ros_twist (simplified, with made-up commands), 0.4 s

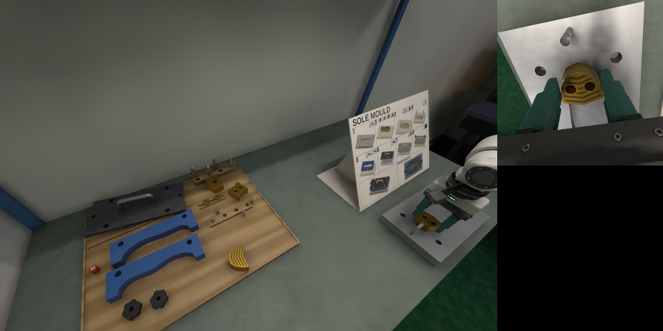R 475 -438 64, 0 0 -100, 99 -11 0, 49. Base. Head -35 42. Camera 511 147 540, 61 -42 -67, -57 -82 0

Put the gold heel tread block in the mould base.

twist: {linear: {x: 0.001, y: 0.001, z: -0.041}, angular: {x: 0.00, y: 0.00, z: 0.00}}
gripper: {position: 0.039}
cmd_vel: {linear: {x: 0.000, y: 0.000}, angular: {z: 0.000}}
head: {pan: 0.00, tilt: 0.00}
